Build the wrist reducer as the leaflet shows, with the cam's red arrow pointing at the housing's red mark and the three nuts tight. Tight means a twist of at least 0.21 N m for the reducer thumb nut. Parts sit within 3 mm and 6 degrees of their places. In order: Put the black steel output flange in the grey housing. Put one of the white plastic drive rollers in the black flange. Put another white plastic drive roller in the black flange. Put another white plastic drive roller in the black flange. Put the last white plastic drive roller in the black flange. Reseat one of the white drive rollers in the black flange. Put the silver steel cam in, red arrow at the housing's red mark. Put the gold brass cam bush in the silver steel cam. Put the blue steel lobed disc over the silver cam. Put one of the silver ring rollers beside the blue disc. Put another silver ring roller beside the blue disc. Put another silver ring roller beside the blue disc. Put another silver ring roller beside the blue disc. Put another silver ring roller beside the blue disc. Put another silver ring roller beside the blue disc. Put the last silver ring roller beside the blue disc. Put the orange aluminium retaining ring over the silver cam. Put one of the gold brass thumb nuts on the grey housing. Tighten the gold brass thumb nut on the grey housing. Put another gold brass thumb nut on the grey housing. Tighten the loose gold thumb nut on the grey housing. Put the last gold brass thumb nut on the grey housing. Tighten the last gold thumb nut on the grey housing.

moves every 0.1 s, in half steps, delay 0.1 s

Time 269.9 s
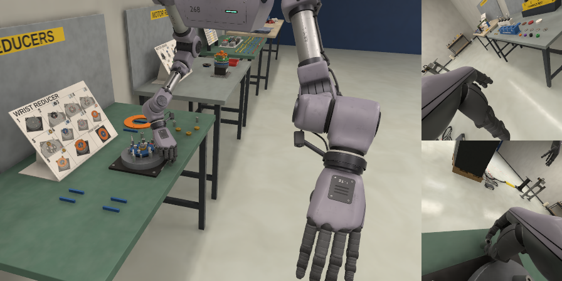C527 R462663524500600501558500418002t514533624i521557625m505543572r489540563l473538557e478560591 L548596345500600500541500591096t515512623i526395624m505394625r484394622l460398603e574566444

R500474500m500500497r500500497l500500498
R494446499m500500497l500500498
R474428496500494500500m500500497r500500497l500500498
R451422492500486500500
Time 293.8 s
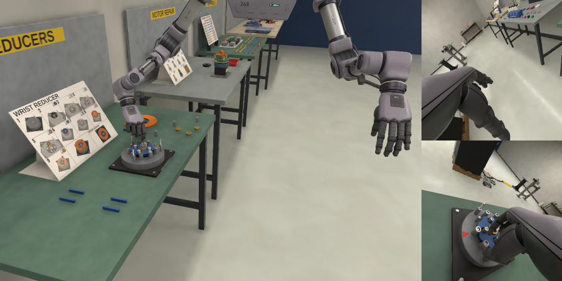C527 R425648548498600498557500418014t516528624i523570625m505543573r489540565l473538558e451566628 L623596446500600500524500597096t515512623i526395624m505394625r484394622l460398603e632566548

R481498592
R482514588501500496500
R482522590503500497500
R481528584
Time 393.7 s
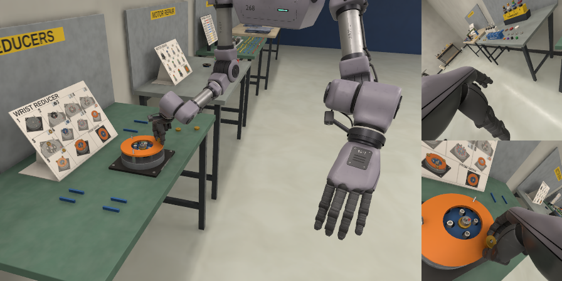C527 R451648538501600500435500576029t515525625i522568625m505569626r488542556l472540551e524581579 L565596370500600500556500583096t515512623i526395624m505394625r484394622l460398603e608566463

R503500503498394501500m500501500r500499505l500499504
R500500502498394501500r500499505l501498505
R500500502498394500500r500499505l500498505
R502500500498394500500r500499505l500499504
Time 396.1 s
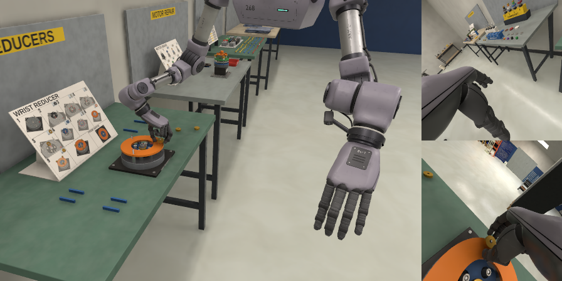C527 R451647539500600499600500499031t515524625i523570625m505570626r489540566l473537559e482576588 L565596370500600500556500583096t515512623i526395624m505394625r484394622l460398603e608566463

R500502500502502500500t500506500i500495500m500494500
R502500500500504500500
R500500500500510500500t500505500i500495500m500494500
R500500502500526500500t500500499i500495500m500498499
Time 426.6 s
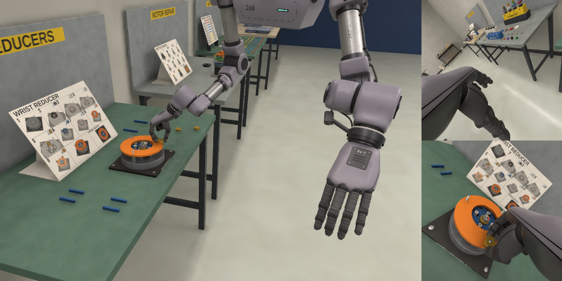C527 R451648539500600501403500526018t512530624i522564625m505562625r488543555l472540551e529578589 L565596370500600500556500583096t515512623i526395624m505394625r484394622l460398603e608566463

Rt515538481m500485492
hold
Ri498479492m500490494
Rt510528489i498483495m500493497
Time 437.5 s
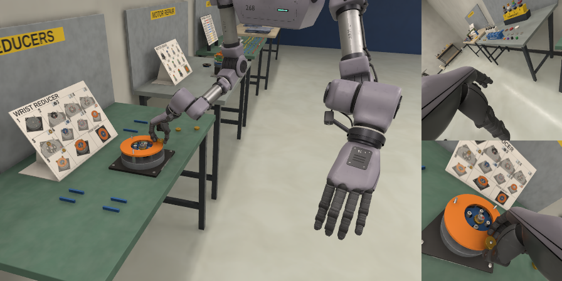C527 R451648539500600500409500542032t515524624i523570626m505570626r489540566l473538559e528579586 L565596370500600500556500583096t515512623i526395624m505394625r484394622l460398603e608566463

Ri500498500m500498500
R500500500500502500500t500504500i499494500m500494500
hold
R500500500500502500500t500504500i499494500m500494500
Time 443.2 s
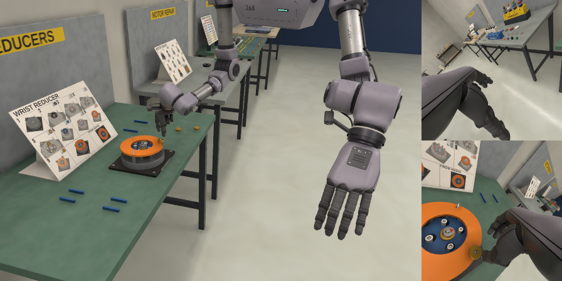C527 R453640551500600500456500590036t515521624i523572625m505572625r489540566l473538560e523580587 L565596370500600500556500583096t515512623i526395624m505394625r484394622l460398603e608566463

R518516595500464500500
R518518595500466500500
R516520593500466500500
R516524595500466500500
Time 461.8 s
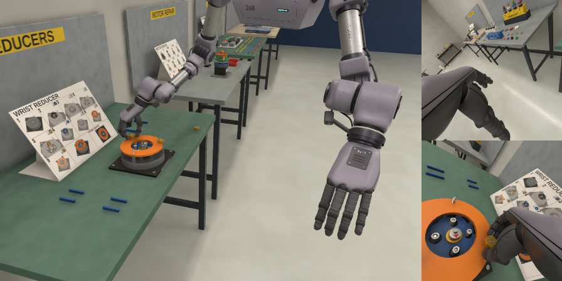C527 R419648547500600501421501439030t515524625i523570626m505569625r489540566l473538559e492570615 L565596370500600500556500583096t515512623i526395624m505394625r484394622l460398603e608566463

R500500502499418498500
R500500502499416498500
R498498501500412498500
R498498500500408498500
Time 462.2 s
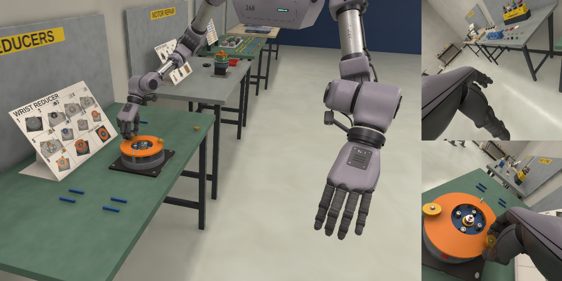C527 R419648548499600501473501404030t515524625i523570626m505569625r489540566l473538559e477562620 L565596370500600500556500583096t515512623i526395624m505394625r484394622l460398603e608566463

R500496500499402498500
R500496500499396496500
R498496500499390496500
R499498498501388496500
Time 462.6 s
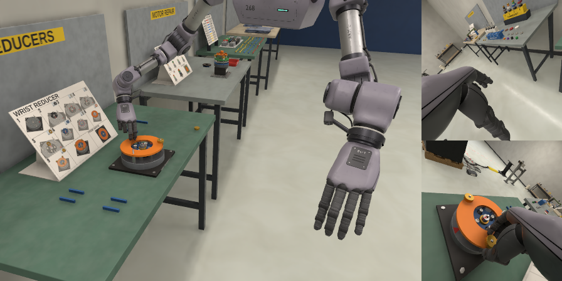C527 R419648548498600501544501410030t515524625i523570626m505569625r489540566l473538559e464561609 L565596370500600500556500583096t515512623i526395624m505394625r484394622l460398603e608566463

R499498498500392498500
R500498498502412499500
R500498498503432497500
R500498498503462497500
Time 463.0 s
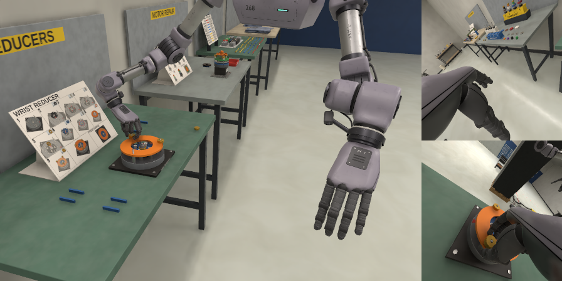C527 R419647548499600499596501472030t515524625i523570626m505569625r489540566l473538559e459565582 L565596370500600500556500583096t515512623i526395624m505394625r484394622l460398603e608566463

hold
hold
hold
Rt500503500i500498500m500498500
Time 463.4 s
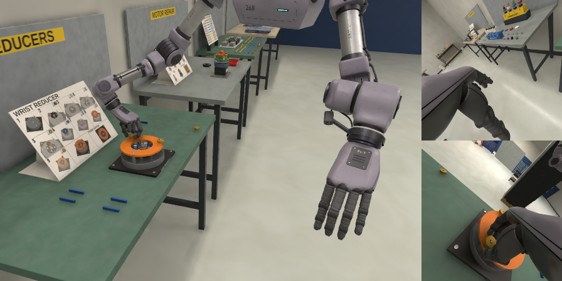C527 R419647548500600500598500482030t515524625i523570626m505569625r489540566l473538559e458565579 L565596370500600500556500583096t515512623i526395624m505394625r484394622l460398603e608566463

R500502500502502500500t500506500i499494500m500495500
R500502500500506500500t500506500m500495500
R500500500500512500500t500506500i499494500m500495500
R501500502500526500500t500500499i500499500m500494500
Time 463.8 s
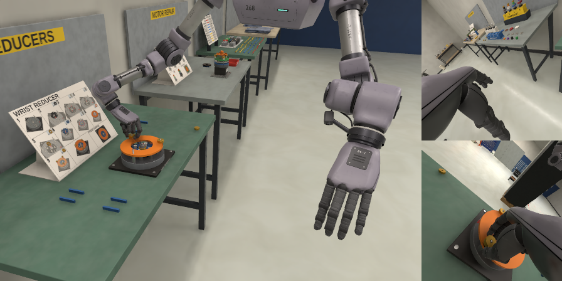C527 R419647547500600500598500480023t515528625i522566626m505565626r489540566l473538559e458565579 L565596370500600500556500583096t515512623i526395624m505394625r484394622l460398603e608566463

R502500500500546500500t501506498i500497499m500498499
R500502502500574502500t501511497i500495498m500497498r500501498l500500498
R498502501500596502500t501512497m500496497r500500497
R500500500498608500500t501510498l500500497
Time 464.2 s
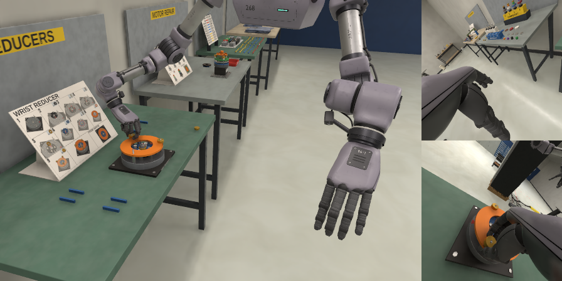C527 R419648548499600501580501440021t515529624i522564625m505565626r489540565l473538558e461564597 L565596370500600500556500583096t515512623i526395624m505394625r484394622l460398603e608566463

R500500500498610500500m500494498r500500497
R500500500498608501500r500500497l500500498
R500500500498602501500l500500498
R500500500498596501500r500500497l500500498
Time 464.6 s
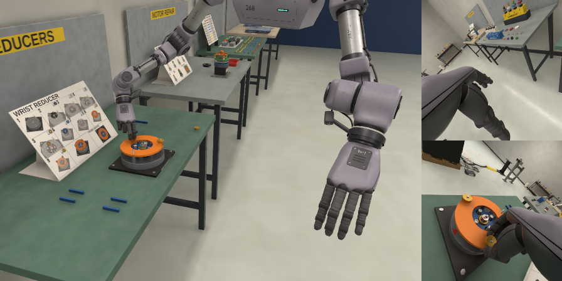C527 R419648547501600502523501403020t515530624i522565625m505565625r489540561l473538556e466561613 L565596370500600500556500583096t515512623i526395624m505394625r484394622l460398603e608566463

R500500500500588502500
R500500500499586504500t501508498r500501497l500501498
R500500498499584504500
R500500498499584504500
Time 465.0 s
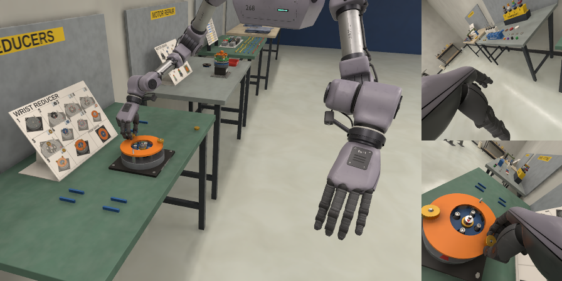C527 R419648547501600501449501414020t515530624i522565625m505565626r488541558l473538553e484566619 L565596370500600500556500583096t515512623i526395624m505394625r484394622l460398603e608566463

R499500498500590502500r500501499l500501498
R498500500501598502500
R498500500501602502500
R499500498501608502500t501509498r500501499l500501499
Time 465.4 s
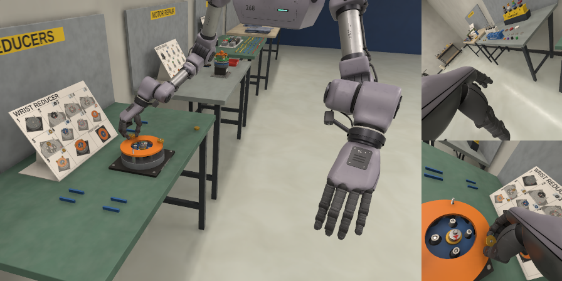C527 R419648547501600500406501465020t515530625i522565625m505565626r488542556l472539551e497574609 L565596370500600500556500583096t515512623i526395624m505394625r484394622l460398603e608566463

R498500500501610502500
R498500500501610502500
R498500500504610501500
R498498500504610499500
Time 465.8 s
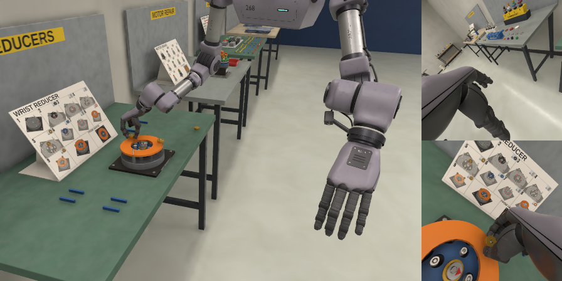C527 R419648547500600499406501535020t515529625i522564625m505565625r488543556l472540550e499579595 L565596370500600500556500583096t515512623i526395624m505394625r484394622l460398603e608566463

R498498500502608500500
R498498501502612500500
R498498501502610499500
R498498501502610499500
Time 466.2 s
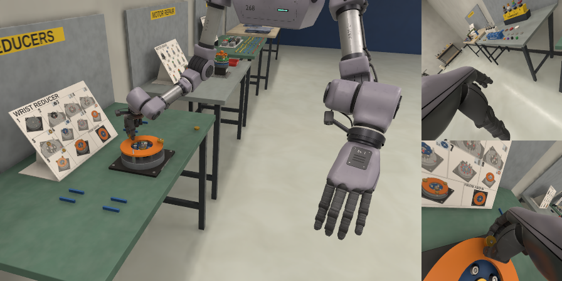C527 R418648547499600499462501592020t515529625i522564625m505565625r488543556l472540550e490580575 L565596370500600500556500583096t515512623i526395624m505394625r484394622l460398603e608566463

R500498500502600499500
R500498500503578497500
R500498500500552498500
R500498500500522498500
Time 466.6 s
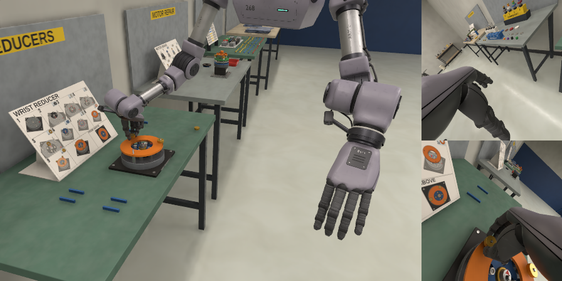C527 R418648547499600500536500593020t515529625i522564625m505565626r488543556l472540550e474573564 L565596370500600500556500583096t515512623i526395624m505394625r484394622l460398603e608566463

Rt502508498i500496499m500495498
Rt501507498i500497499m500496498r500500501l500500501
R500498500500500500500r500500502l500499502
Rr500499502
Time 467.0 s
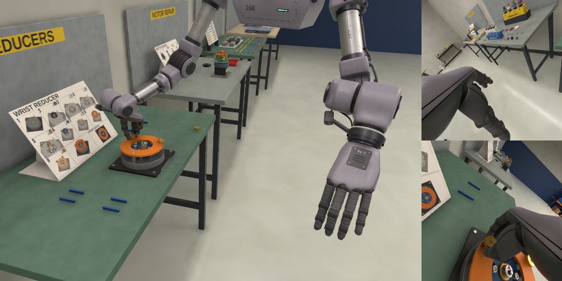C527 R418648547500600500541500591021t515529625i522564625m505565625r488543556l472540551e473573563 L565596370500600500556500583096t515512623i526395624m505394625r484394622l460398603e608566463

hold
Rt501503499i500498500m500498499
R500498500500498500500t500501500i500501500m500500501r500501499l500501499
R500498500500488500500t500499500m500501500
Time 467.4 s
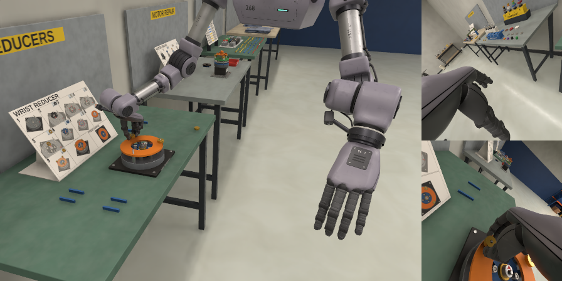C527 R418648547500600500540500591022t515528624i522565625m505565626r488542557l472539552e474573563 L565596370500600500556500583096t515512623i526395624m505394625r484394622l460398603e608566463

R500500500500472500500i500501500
R500500500500446500500t500499500i500501500m500501499
R500502498500416500500t500499500i500502500m500502500
R502502499500396500500t500497500i500503500m500504500
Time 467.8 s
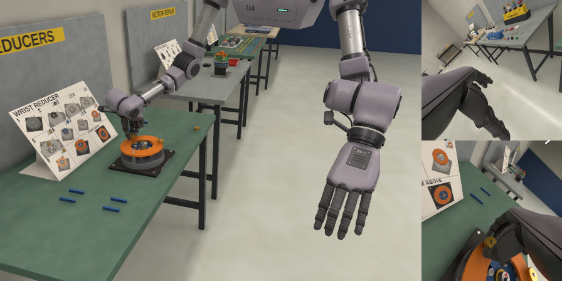C527 R418647547500600500511500599024t515527625i522566625m505567625r488543557l472540551e478575565 L565596370500600500556500583096t515512623i526395624m505394625r484394622l460398603e608566463

R504502499500392500500t500497500
R502500500500392502500m500501500r500499501l500499501
R502500500500388502500i500501500r500498504l500499504
R502500500500388502500r500499505l501498505
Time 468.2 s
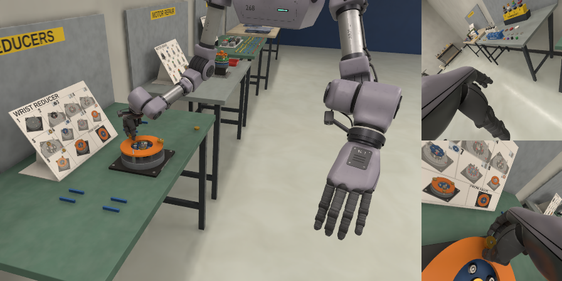C527 R419648547501600501427500569030t515524625i522569625m505570625r488542558l472539553e495580583 L565596370500600500556500583096t515512623i526395624m505394625r484394622l460398603e608566463

R500500500498390501500r500499506l500498505
R502500500498390501500r500499505l500499504
R501500502498390501500r500499504
R501500502498394500500l500500502
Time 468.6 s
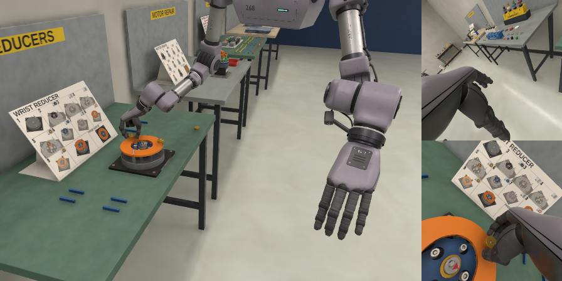C527 R419648547500600501400500494030t515524625i522569625m505569625r489540565l473538558e499576604 L565596370500600500556500583096t515512623i526395624m505394625r484394622l460398603e608566463

R500498502498392500500
R500498502496398499500
R500498500496408499500
R498498500498412500500
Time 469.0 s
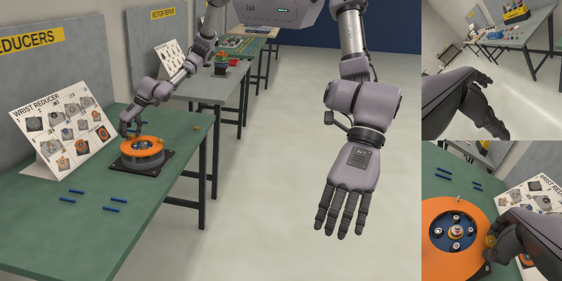C527 R419648547500600501432500426030t515524625i522569625m505569625r489540566l473538559e489568618 L565596370500600500556500583096t515512623i526395624m505394625r484394622l460398603e608566463

R500500502499416498500
R498498501499416498500
R498498501500412498500
R500498500500408498500
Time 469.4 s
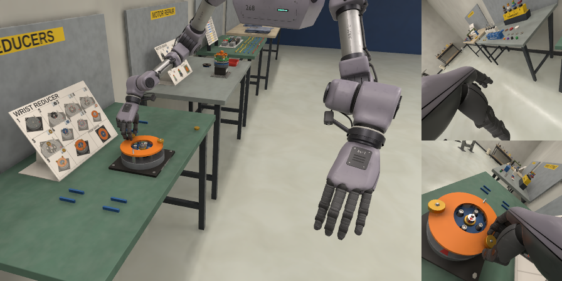C527 R419648548499600501489501401030t515524625i522569625m505569625r489540566l473538559e473561619 L565596370500600500556500583096t515512623i526395624m505394625r484394622l460398603e608566463

R500498500499400496500
R498498500499398496500
R498498500499394498500
R499498498500390498500
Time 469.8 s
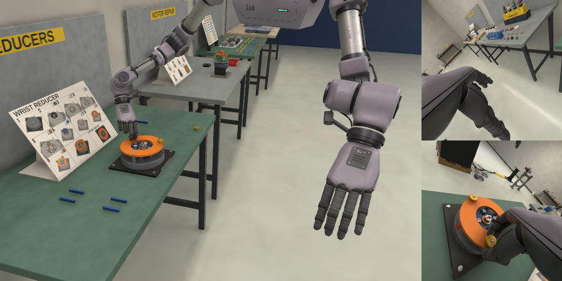C527 R419648548498600500562501422030t515524625i522569625m505569625r489540566l473538559e462563603 L565596370500600500556500583096t515512623i526395624m505394625r484394622l460398603e608566463

R500498498503394497500
R500496498503412497500
R500496498503432497500
R500498500502462499500
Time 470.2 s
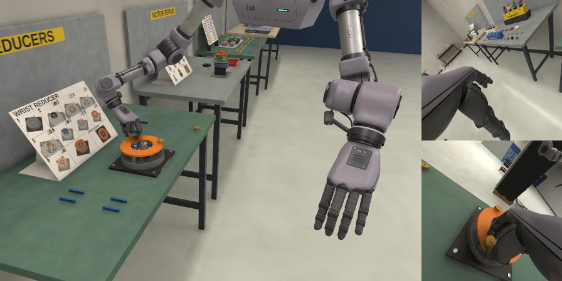C527 R418648548499600499596500471030t515524625i522569625m505569625r489540566l473538559e459565585 L565596370500600500556500583096t515512623i526395624m505394625r484394622l460398603e608566463

hold
R500500500502498499500
hold
R500500498500500500500
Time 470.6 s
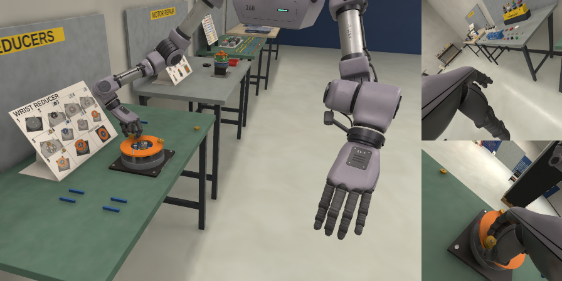C527 R418647547500600500598500482030t515524625i522569625m505569625r489540566l473538559e459565579 L565596370500600500556500583096t515512623i526395624m505394625r484394622l460398603e608566463

hold
hold
R500500500t500502500i500498500m500498500
R500502500500502500500t500506500i500495500m500495500
R500502500500506500500m500495500
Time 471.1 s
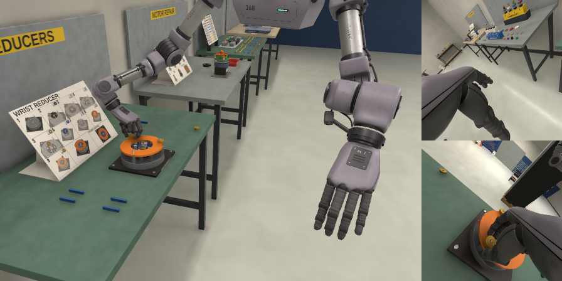C527 R419648547500600500598500482028t515525625i522568625m505568625r489540566l473538559e459565579 L565596370500600500556500583096t515512623i526395624m505394625r484394622l460398603e608566463

R500500500500512500500t500505500i500495500m500495500
R500500500500526500500t500500499i500499500
R500500500500546500500t500505499i500498500m500498499
R500500502500574502500t501510497i500496499m500496498r500500497l500500498
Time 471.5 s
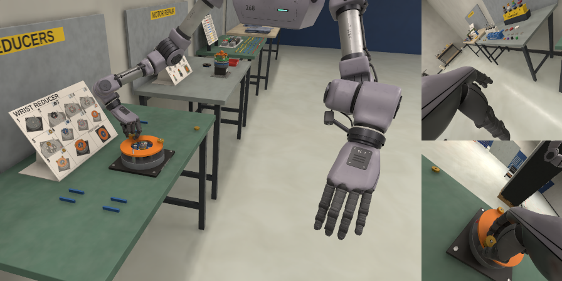C527 R419648547500600500594500467023t515527625i522565626m505564626r489540566l473538559e459565585 L565596370500600500556500583096t515512623i526395624m505394625r484394622l460398603e608566463

R500500502500596502500
R501500502498608500500r500500497l500500497
R502500500498610500500m500495498r500500497
R502500500498606501500l500500498
